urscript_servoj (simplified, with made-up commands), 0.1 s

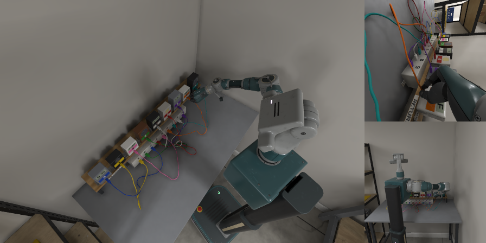R joints 77 47 -109 66 -13 36 24, 665 -193 122, 69 20 -69, -27 96 1, 0, tips 15 38 125, 17 52 126, 6 45 63, -10 43 56, -22 41 51. Torso joints 812. Base. Camera 30 368 1119, 44 -33 -83, -60 -80 0
servoj([1.3359, 0.8182, -1.9033, 1.1492, -0.2297, 0.6249, 0.4174])
rq_move(255)
set_thumb([0.015, 0.038, 0.125])
set_index([0.017, 0.052, 0.126])
set_middle([0.006, 0.045, 0.063])
set_ring([-0.010, 0.043, 0.056])
set_little([-0.022, 0.041, 0.051])
set_torso([0.812])
set_base([0.000, 0.000, 0.0000])

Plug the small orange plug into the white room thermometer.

servoj([1.3347, 0.7935, -1.8993, 1.1048, -0.2261, 0.6475, 0.4209])
set_thumb([0.019, 0.074, 0.107])
set_index([0.024, 0.017, 0.106])
set_ring([-0.010, 0.044, 0.055])
set_little([-0.021, 0.041, 0.051])
set_base([0.000, 0.000, 0.0002])
